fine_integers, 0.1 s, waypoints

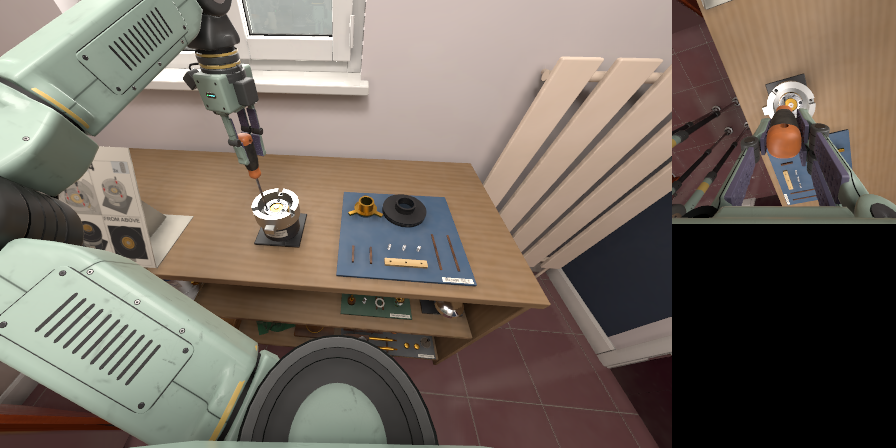R 666 193 271, 0 0 -100, 94 -33 0, 31. Base. Camera 235 1 521, 67 1 -74, 1 -100 0
66600,19298,27120,-25657,-18126,33,3096,0,0,0

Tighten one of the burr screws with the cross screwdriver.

66620,19333,27096,-20513,-23799,33,2148,23,9,-2
